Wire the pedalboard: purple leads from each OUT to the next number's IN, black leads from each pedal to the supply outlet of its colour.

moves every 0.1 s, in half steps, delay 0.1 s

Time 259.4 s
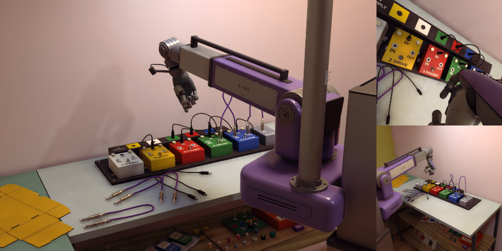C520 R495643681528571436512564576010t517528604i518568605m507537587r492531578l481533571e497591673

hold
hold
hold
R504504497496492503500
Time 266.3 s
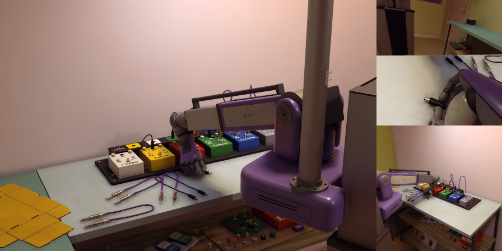C520 R509703673545589494483502402000t518534603i519559603m507536587r492531578l481533571e502652684

Rt499500500i500499500l501500500
Rt499502499i500497499m500499497r500499497l501499497
Rm500498496r500499496l502499496
Rt500504499i501496498m500498496r500499496
Rm500498496r500499496l502499496
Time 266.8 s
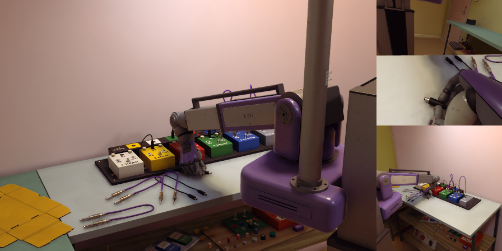C520 R509703673545589494483502402000t519535603i519558603m507535584r492530575l482532568e502652684

Rt499503499m500498496r500499496l501499496
Rm500498496r500499496
Rm500499496r500499496l501500497
R502502498t499504498i501494497m500499496r500499496l501500497
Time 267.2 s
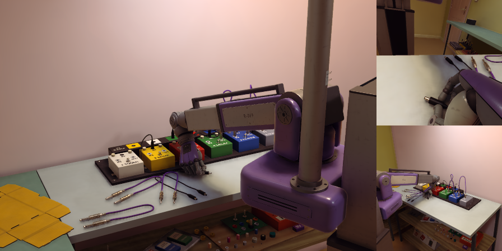C520 R509703673545589494483502402000t519536603i519558603m507533580r492529572l483530563e501652684

R502496498t500509495i502489494
R500488498502500502500t500515491i503484489m500500497r500500497
R500482498505498503500t501516490m500500497r500500497l500501498
R500478498507498503500t501514492i503488493m500499496r500500496l500500498
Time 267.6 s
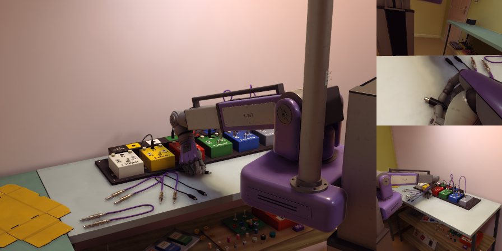C520 R509701673544590495483503401000t518536604i520556602m507533575r492529568l483531560e502649683

R500472498509500505500t501509495i501493497m500499496r500500496l500500497
R498466498514502508500i501494497m500500496r500500496
R493466495520506511500t501509494
R490472492524510512500
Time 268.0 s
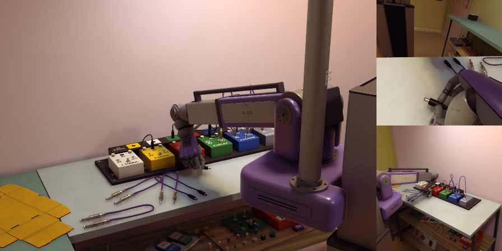C520 R508696673541591501482509402000t518537605i519556603m507532571r492528564l483531557e503644681

R486478490524512512500
R486484490524514512500
R484486491527516514500
R482486491527516514500
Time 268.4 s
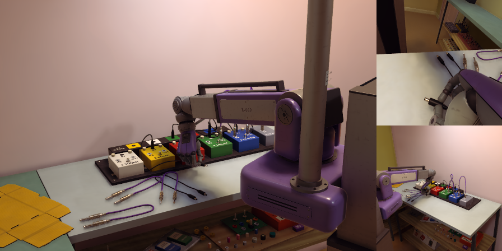C520 R505692671534593514472524407000t518537605i519556603m507532570r492528564l483531557e506635673

R480486489524516512500
R478484488524518512500
R473482486522522512500
R469478485520522511500
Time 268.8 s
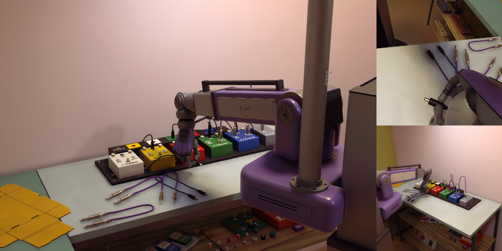C520 R500689670529592527459537417000t518537605i519556603m507532570r492528564l483531557e509629663

R461476485519524507500
R454472484516528501500
R449470485514528498500t501509493
R447470489514528498500
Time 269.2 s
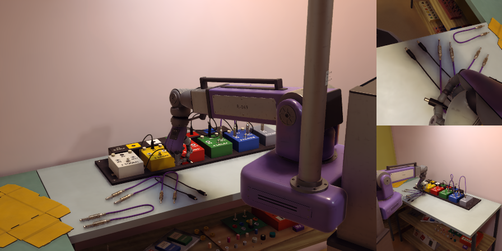C520 R491684666533589533442546433000t518537605i519556603m507532570r492528564l483531557e504623653

R448472491516528497500
R452474494518526499500
R457476497520524500500
R460478501521524502500
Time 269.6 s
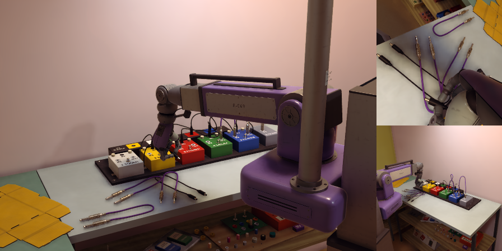C520 R481678665541584536432554451000t518537604i519557604m507532570r492528564l483531557e495618647

R460478505521524504500
R463482507523522506500
R465482510523522506500
R466484512523522504500t501510493
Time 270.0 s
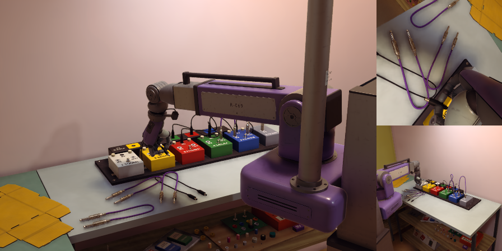C520 R473674667545579542424558472000t518537604i519557604m507532570r492528564l483531557e489616641

R466484514523522504500t501509494i501493497
R464484516525520506500
R467484520525520506500t501509493
R467486522523522504500t502510493i502492496
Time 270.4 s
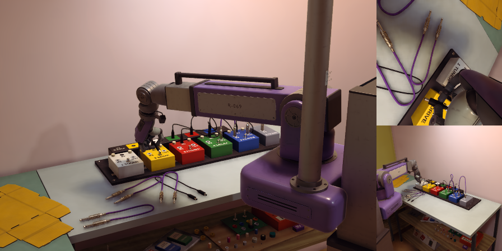C520 R465671670549573548419559493000t518537604i519557604m507532570r492528564l483531557e483615638

R468488524523522504500t501509493i501493496
R468490524525522506500
R470490526525520506500t501511492i501491494
R470490528523520504500t501512491i502489493
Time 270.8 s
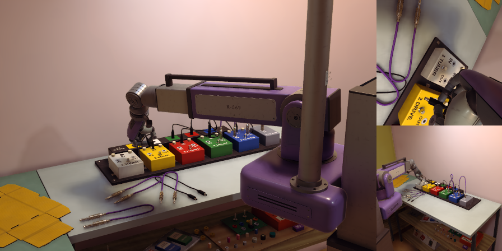C520 R460669675554567550418556513000t519537604i519557604m507532570r492528564l483531557e477616636

R473492529523522504500t501511492i502490494
R475494531523522506500t501509494i501493497
R475494533525522506500t501510493i499492496
R478496534525522504500t501512492i501491495
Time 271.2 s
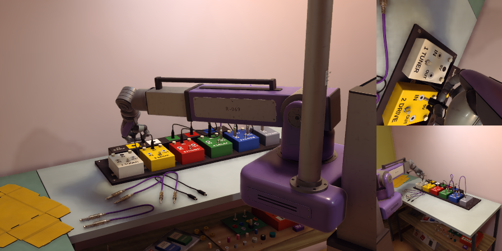C520 R453668682561560552421548537000t519537604i519557604m507532570r492528564l483531557e467619636

R480498536523522504500t501513490i502489493
R480500538523520504500t501512491
R483500540525520504500t501509493i499493496m500500499
R487504539525522504500t501511492i501492496
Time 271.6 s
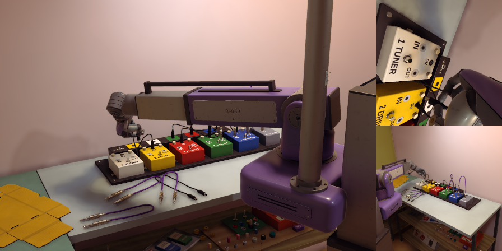C520 R449667689566554552426540554000t519537604i519556604m507532570r492528564l483531557e460622638

R489506541523522506500t501510493i501493497
R487506541523520506500t501512491i502491495
R489508541523522504500t500509493i501493496
R489510539525522504500t501510493
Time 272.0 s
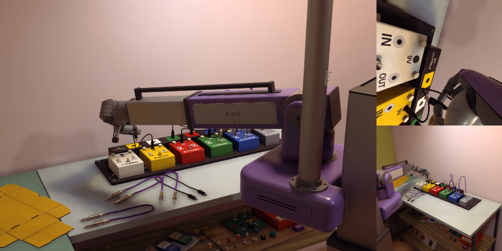C520 R446669698573548549436526572000t519537604i520557604m507532569r492528564l483531557e450630643

R489512539525522504500t501509493
R489514539523520504500
R492518538523520504500
R492520536523520504500
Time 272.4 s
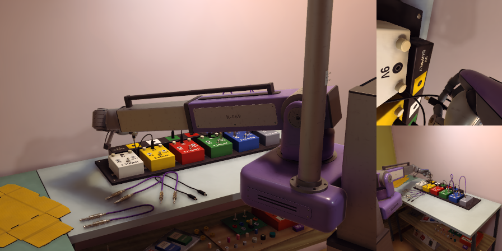C520 R444672705579542544447511584000t519537604i519557604m507532569r492528564l483531557e442639649

R493516530521518504500
R496512523515514503500
R498506513509508503500
hold
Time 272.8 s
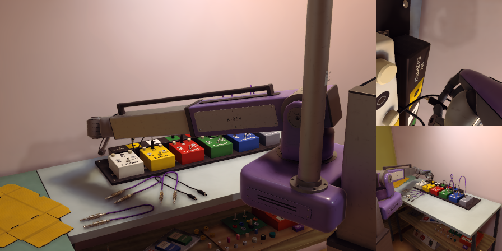C520 R443675710582539541456500590000t519537604i519557604m507532569r492528564l483531557e436646653

hold
hold
R504502501494498501500
R507508503487496504500
R507510503485494505500
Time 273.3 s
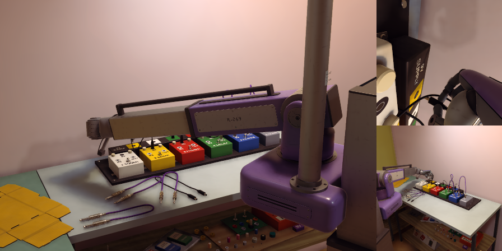C520 R443676710582541540455502589000t519537604i519557604m507532569r492528564l483531557e437645654

R504510501487494504500
R504512499
R504512499496500503500t499509495i502491494m500500501
R502512500498500500500
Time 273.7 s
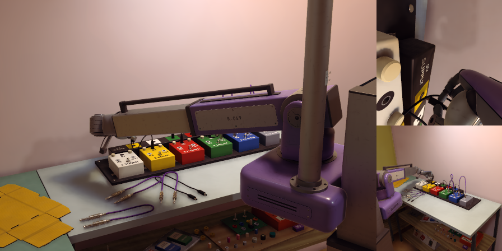C520 R443678710580545540452508587000t519537604i519557604m507532569r492528564l483531557e439644655

R500510498
R500506498
Ri502491495
Rt502511493i502489494
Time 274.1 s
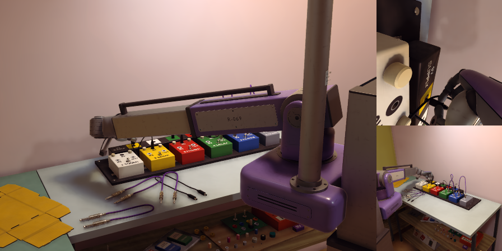C520 R443680710580546539452508587000t517537604i519556603m507532570r492528564l483531557e439646655

Rt502513492i502488492
Rt502515491i501486491
R504504499t504520486i503482486
R504508501t504522484i504481484
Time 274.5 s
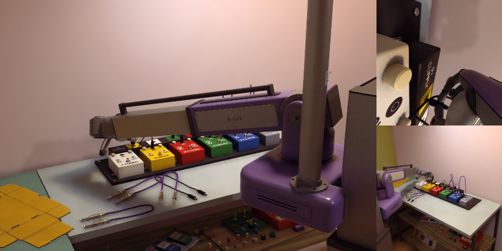C520 R443680710580546539452508587000t516537604i520556603m507532570r492528564l483531557e439646655

R506512501
R509514503
R509518503
R509518503
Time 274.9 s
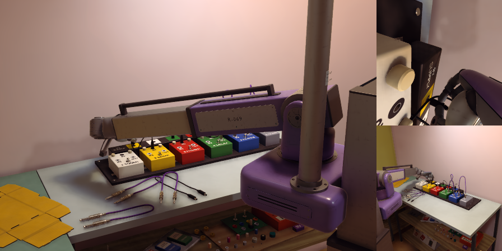C520 R443682711580546539452508587000t516537604i519556603m507532570r492528564l483531557e439647655

R508516501
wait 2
R509510503t505524482i505479483
R509508503t505524481i505479482
R509512503
R509516503
